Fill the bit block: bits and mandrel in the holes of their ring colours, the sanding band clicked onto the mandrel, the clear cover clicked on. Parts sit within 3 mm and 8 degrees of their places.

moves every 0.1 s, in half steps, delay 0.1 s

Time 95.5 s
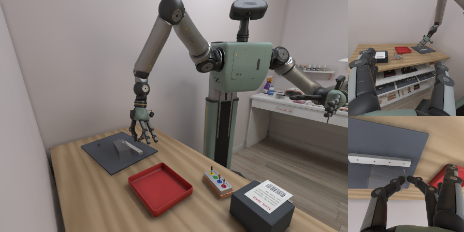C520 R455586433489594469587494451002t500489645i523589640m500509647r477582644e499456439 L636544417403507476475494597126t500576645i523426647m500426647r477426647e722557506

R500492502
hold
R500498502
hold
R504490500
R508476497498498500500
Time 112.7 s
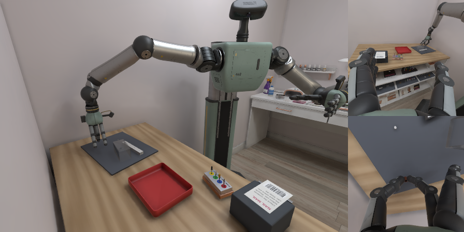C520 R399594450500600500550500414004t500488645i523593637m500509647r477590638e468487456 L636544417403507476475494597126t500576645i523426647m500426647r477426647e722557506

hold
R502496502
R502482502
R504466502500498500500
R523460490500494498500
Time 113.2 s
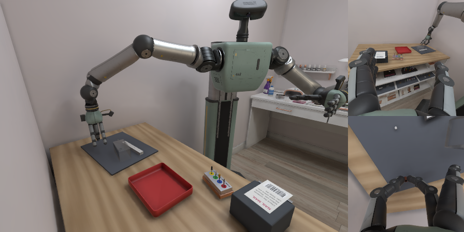C520 R399592450499600500551500414004t500488645i523593637m500509647r477590638e468487456 L636544417403507476475494597126t500576645i523426647m500426647r477426647e722557506

R546460480498490498500
R569464468498488498500
R587470460500486498500
R596476453500484498500
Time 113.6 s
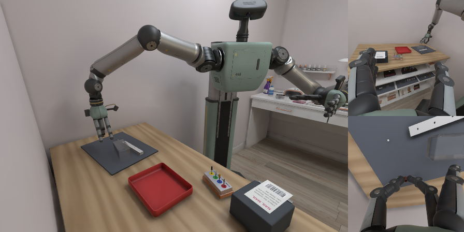C520 R411584445501600499557499418004t500488645i523593637m500509647r477590638e475479448 L636544417403507476475494597126t500576645i523426647m500426647r477426647e722557506

R596478455500484498500
R595480457498484496500
R594482455498484496500
R594484455500486498500
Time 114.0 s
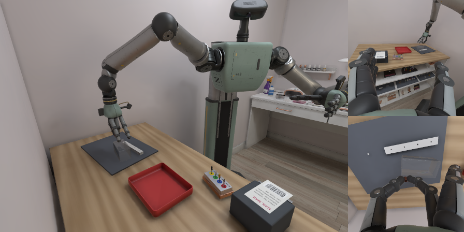C520 R432580434502600498567497425004t500488645i523593637m500509647r477590638e492470435 L636544416403507476475494597126t500576645i523426647m500426647r477426647e722557506

R594484455500486498500
R596484455500484496500
R596484455498484496500
R594486455498484498500
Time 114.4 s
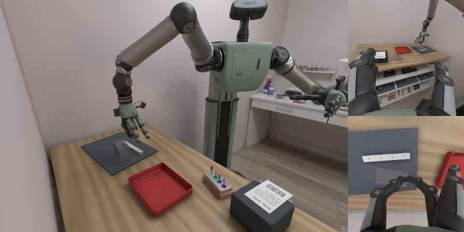C520 R453577424504600498575496434004t500488645i523593637m500509647r477590638e509465427 L636544416403507476475494597126t500576645i523426647m500426647r477426647e722557506

R594488455500484498500
R596490453500484496500
R596492455498486496500
R596494455498486498500
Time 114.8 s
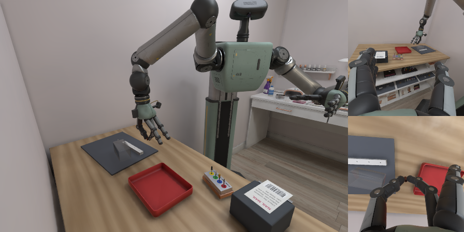C520 R473575414505600498582494443004t500488645i523593637m500509647r477590638e527461423 L636544417403507476475494597126t500576645i523426647m500426647r477426647e722557507

R596496455500484498500
R596498455500484496500
R596498453498484496500
R594498453498484498500
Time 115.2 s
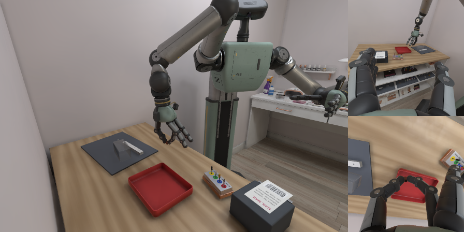C520 R494575404507600498588493453004t500488645i523593637m500509647r477590638e544459423 L636544417403507476475494597126t500576645i523426647m500426647r477426647e722557507

R594500455498484498500
R596502455498484496500
R596502455498484496500
R590506456500486498500
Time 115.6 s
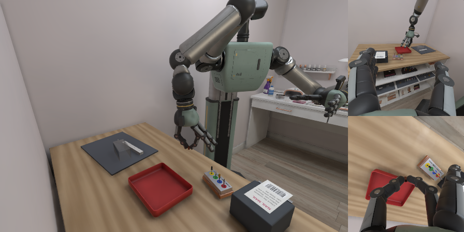C520 R516575393509600497593491464004t500488645i523593637m500509647r477590638e559459424 L636544417403507476475494597126t500576645i523426647m500426647r477426647e722557507

R583510460500488498500
R565520468498488498500
R546528480498490498500t500503499i500503498m500493497r500501500
R523530490
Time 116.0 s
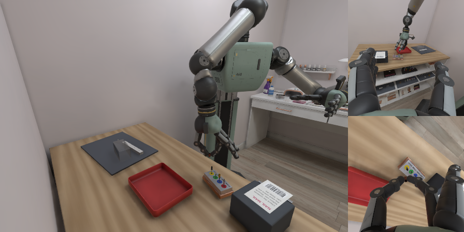C520 R532579385509600498596491473004t500488645i523593637m500509647r477590638e569461426 L636544417403507476475494597126t500576645i523426647m500426647r477426647e722557507

R506526497
R496516502
R496506502
hold
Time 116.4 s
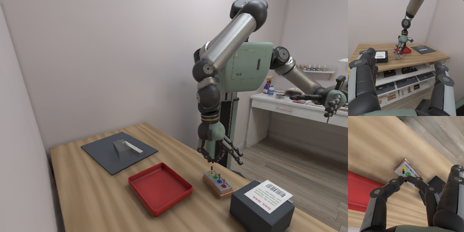C520 R534584384510599498596490474003t500488645i523596635m500509647r477591638e569465424 L636544417403507476475494597126t500576645i523426647m500426647r477426647e722557507

R500500502
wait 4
R496498502
R496500502
hold
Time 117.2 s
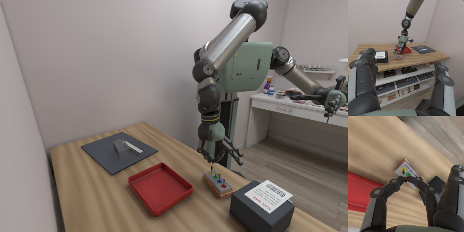C520 R534584384510599498596490474003t500488645i523596635m500509647r477591638e569465424 L636544417403507476475494597126t500576645i523426647m500426647r477426647e722557507

hold
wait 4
R498508504
R497516506
R497518506
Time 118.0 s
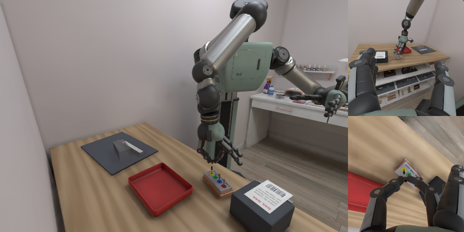C520 R534585384510599498596490474003t500488645i523596635m500509647r477591638e569466424 L636544417403507476475494597126t500576645i523426647m500426647r477426647e722557507

R498514504
R500510502
R500510502
R500510500
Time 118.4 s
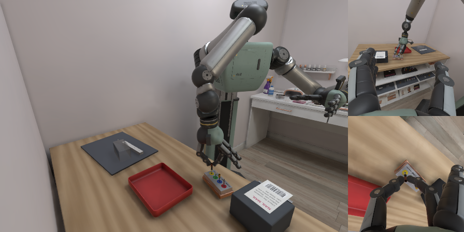C520 R533588385510599498596490474003t500488645i523596635m500509647r477591638e569468422 L636544417403507476475494597126t500576645i523426647m500426647r477426647e722557507

R498510500
R498508500
R498506500
hold
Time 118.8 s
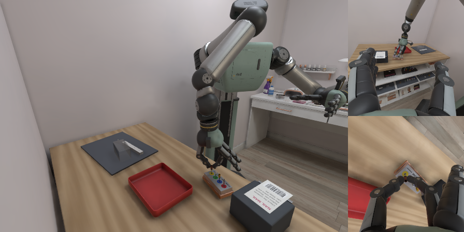C520 R533591384510599498596490475003t500488645i523596635m500509647r477591638e569470422 L636544417403507476475494597126t500576645i523426647m500426647r477426647e722557507

R500500502
R500500502
hold
Rt500502499m500496498
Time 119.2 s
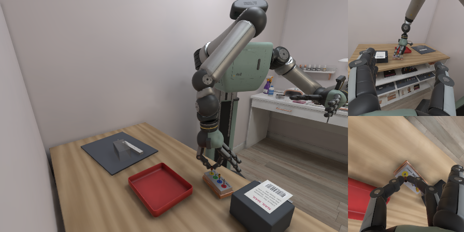C520 R534591384510599498596490475003t500488645i523596635m500509647r477591638e569470421 L636544417403507476475494597126t500576645i523426647m500426647r477426647e722557507

Rt500501500m500499500
Rt500499500m500501500
hold
Rt500499500m500501500
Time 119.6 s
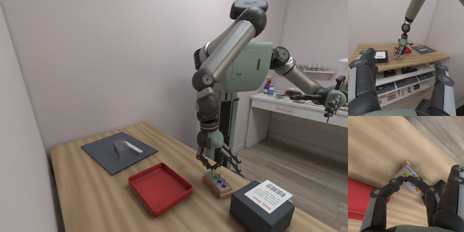C520 R534591384510599498596490475006t500487645i523596635m500510647r477591638e569470421 L636544417403507476475494597126t500576645i523426647m500426647r477426647e722557507

Rt500499500
Rt500496500m500503500
Rt500496500m500504500
Ri500502498m500505500r500504497
Rt500499500i500504496r500507494
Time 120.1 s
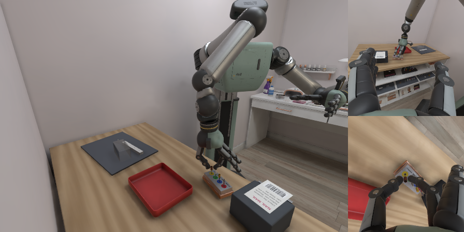C520 R534591384510599498596490475011t500484645i523596635m500512647r477591638e569470421 L636544417403507476475494597126t500576645i523426647m500426647r477426647e722557507

Ri500505495r500509493
Ri500505496r500508494
hold
Ri500502499r500502498
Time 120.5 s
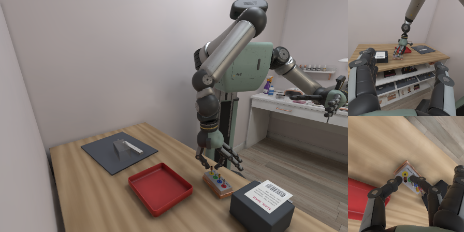C520 R534591384510599498596490475015t500483645i523601631m500516647r477600631e568470421 L636544417403507476475494597126t500576645i523426647m500426647r477426647e722557507

hold
Rr500501499
Ri500501499r500504496
Rr500504496
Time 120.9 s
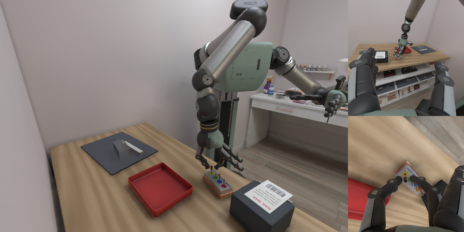C520 R534591384510599498596490475015t500483645i523601630m500516647r477600632e568470421 L636544417403507476475494597126t500576645i523426647m500426647r477426647e722557507

R498498502
R498492502r500504496
R498486502r500504496
R500484500501500510500
R502482498504500520500
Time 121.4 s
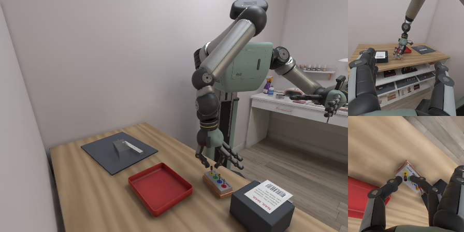C520 R533590384509600498596491474015t500483645i523601630m500516647r477600632e569469422 L636544417403507476475494597126t500576645i523426647m500426647r477426647e722557507

R504488500503498516500
R502494500
hold
hold
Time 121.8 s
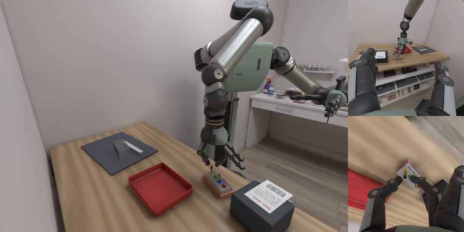C520 R534587384500600500597500475015t500483645i523601630m500516647r477600632e575469425 L636544417403507476475494597126t500576645i523426647m500426647r477426647e722557507

hold
hold
Rt500504500m500495500r500503497
Rt500505500m500494500
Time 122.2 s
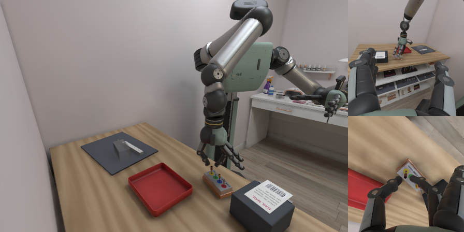C520 R534588384500600500597500475015t500483645i523601630m500516647r477599632e575469425 L636544417403507476475494597126t500576645i523426647m500426647r477426647e722557507

Rt500505500m500494500
Rt500505500m500493499
Rt500505500m500493499
Rt500505500
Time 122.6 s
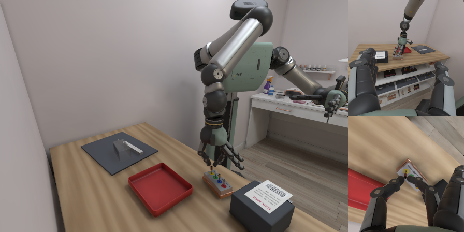C520 R534588384500600500597500475002t500488645i523601630m500508647r477599633e575469425 L636544417403507476475494597126t500576645i523426647m500426647r477426647e722557507

R498502502m500499500
R498506502t500510495i500500499m500486493r500503498
R498510502t500522487i500497502m500468479r500500499
R498510502t500526484i500493506m500462473r500495504
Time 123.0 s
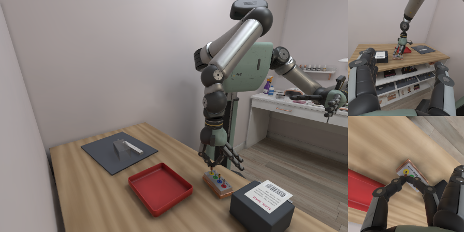C520 R534588384500600500597500475000t500492645i523600632m500505646r477600632e575470424 L636544417403507476475494597126t500576645i523426647m500426647r477426647e722557507

R498510502t500533476i500494505m500453457r500494505
R498512502i500495503r500494505
R498512502i500496503r500493505
Ri500497502
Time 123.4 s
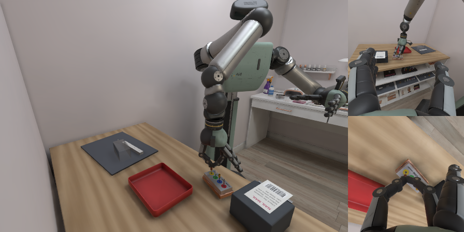C520 R534589384500600499597500475000t500494643i523591638m500504645r477594637e575470424 L636544417403507476475494597126t500576645i523426647m500426647r477426647e722557507

Ri500495503r500495503
Ri500497502r500495503
Ri500497501r500495503
R498504502t500525484i500501500m500459467r500498501
R498496502t500492505i500507495m500494499r500507496
R490482505500502500500t500447508i500512492m500549507r500512492
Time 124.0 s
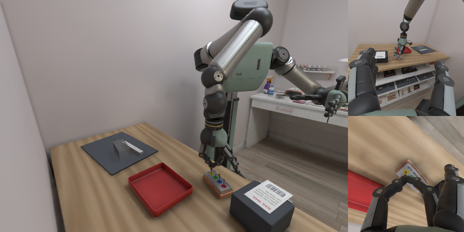C520 R534589384500600499597500475000t500494643i523587641m500504645r477586642e575470424 L636544417403507476475494597126t500576645i523426647m500426647r477426647e722557507

R481466512498506502500t500436503m500569501r500511492
R464460519496510502500t500444498i500509493
R441468532494514505500t500464492i500506494r500504497
R421476539494516505500r500504496
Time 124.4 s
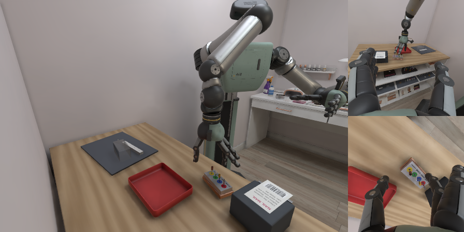C520 R530583386499600498596501471101t500442651i523598633m500561651r477596635e575466426 L636544417403507476475494597126t500576645i523426647m500426647r477426647e722557507

R411482542492518505500
R405486543493520507500t500496498i500504496m500502499r500505496
R408488545493520507500i500504496
R408490545493520507500
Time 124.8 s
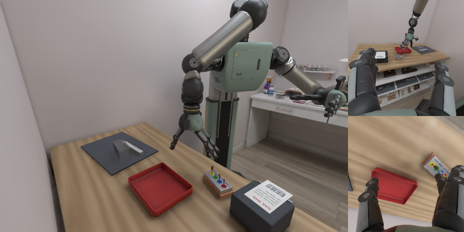C520 R511579394495600493591502458126t500426646i523599633m500573647r477600631e568463425 L636544417403507476475494597126t500576645i523426647m500426647r477426647e722557507

R408490545493520507500e443490491
R408492545493520507500e439494491
R408494547493520507500i500504496
R410498546493518507500
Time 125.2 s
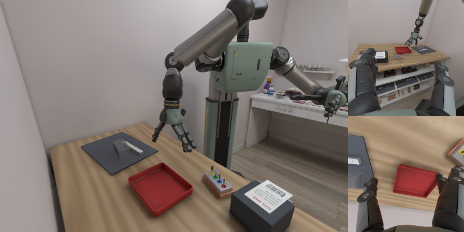C520 R491577404489599489583503445126t500425645i523598633m500574647r477603629e556461423 L636544417403507476475494597126t500576645i523426647m500426647r477426647e722557507

R408500545493518507500
R408500545493520507500i500504496
R408500547493520507500
R410502546491520507500
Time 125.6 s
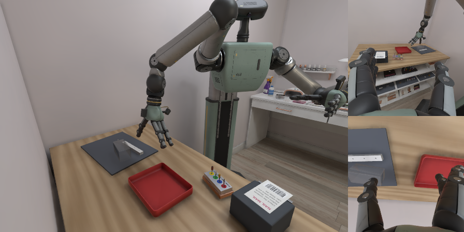C520 R471577413483597485574503433126t500425645i523598633m500574647r477603629e541463421 L636544417403507476475494597126t500576645i523426647m500426647r477426647e722557507

R408504545491520507500
R412506544493518507500i500504496
R415508542493518507500
R425512537492516505500i500506494
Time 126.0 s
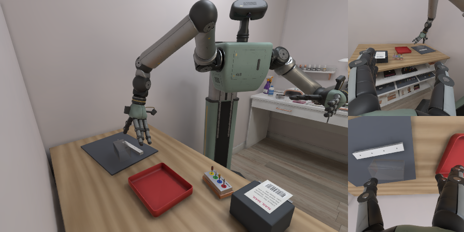C520 R451578422477596482564501423126t500425645i523598633m500574647r477603629e524465422 L636544417403507476475494597126t500576645i523426647m500426647r477426647e722557507

R442518529494514505500
R464520521496510504500
R485520509i500504496
R498518504
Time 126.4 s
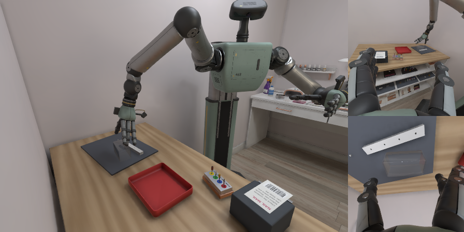C520 R438582429472594481556500417126t500425645i523599632m500574647r477603629e512469424 L636544417403507476475494597126t500576645i523426647m500426647r477426647e722557506

R502510502
hold
hold
Ri500504496
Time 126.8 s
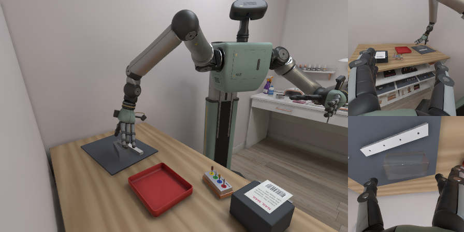C520 R437585429471594481556500417126t500425645i523598633m500574647r477603629e511471423 L636544417403507476475494597126t500576645i523426647m500426647r477426647e722557506

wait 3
Ri500504496
R502498502
hold
R502498502
Ri500504496
hold
hold
Ri500501499r500496503
Ri500492505r500487509
Ri500487508r500478514
Ri500482510r500477513
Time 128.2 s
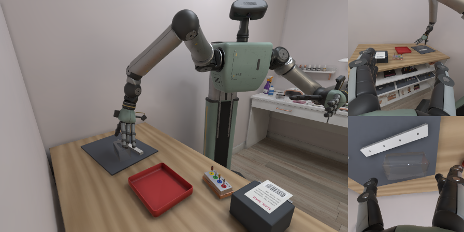C520 R438585429471594481556500417126t500425645i523595636m500574647r477598633e511471423 L636544417403507476475494597126t500576645i523426647m500426647r477426647e722557506

Ri500489505r500483509
Ri500496501
Ri500502498
Ri500504497
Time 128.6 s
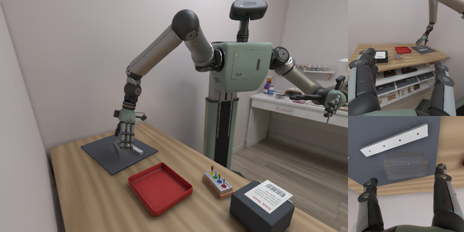C520 R437585429471594481556500417126t500424645i523574649m500574647r477576646e511471423 L636544417403507476475494597126t500576645i523426647m500426647r477426647e722557506

hold
R500506500i500505497
R500514500500502500500i500505497
R500526500500504500500
R500532500500504500500
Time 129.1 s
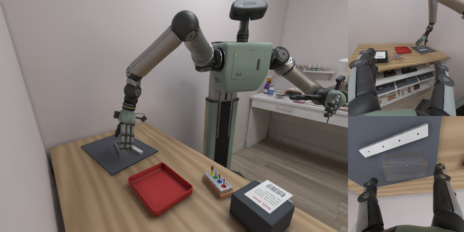C520 R437587428471594481555500417126t500424645i523573649m500574647r477574646e511472423 L636544417403507476475494597126t500576645i523426647m500426647r477426647e722557506

R500528502
R500520502
R500512504i500505496
R500506504i500506495
